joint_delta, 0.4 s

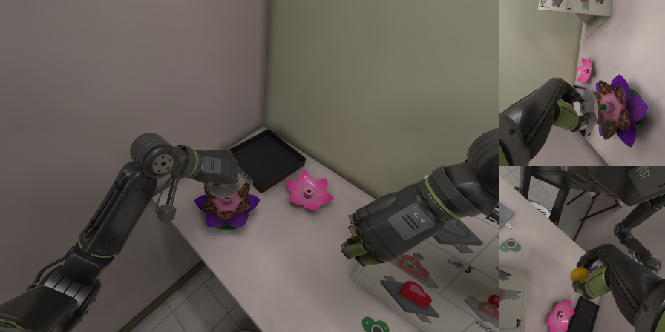R joints 82 69 -77 136 108 -70 -74, 305 -167 1019, 39 7 -92, -63 74 -21, 28, tips 15 26 124, 24 69 125, 6 69 125, -10 43 56, -22 41 51. L joints 22 24 -20 117 48 -82 -53, 468 117 927, 46 6 -89, -14 99 -1, 10, tips 15 -30 124, 16 -65 125, 6 -44 65, -10 -41 58, -21 -41 53. Torso joints 451. Base. Head 7 49. Camera 100 8 1418, 66 8 -75, 12 -99 0

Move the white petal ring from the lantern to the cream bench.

R500500500500500500500485t501515496i499492498m500494498r500500500l501499501 L507500500504502492507490t502484495i501515495m500499498r499499499l500499498 B500500500
